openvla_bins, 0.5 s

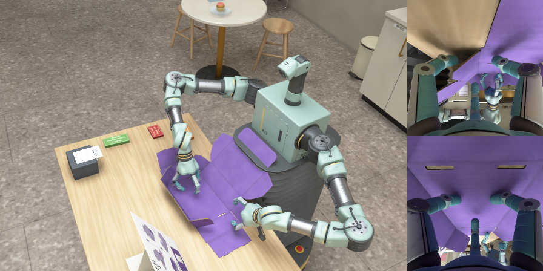R -52 229 1706, 15 90 41, 99 -14 -6, 58, tips 0 -36 138, 33 19 139, -32 19 140. L 145 314 1596, -39 11 91, -57 75 -34, 70, tips 0 43 145, 38 -21 146, -37 -22 146. Base. Camera 2127, 4 -74 -67

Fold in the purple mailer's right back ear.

128 128 128 128 128 128 119 128 128 128 129 128 128 128 128 128 97 104 103 128 128 128 126 128 128 128 128 128 128 128 128 128 128 128 128
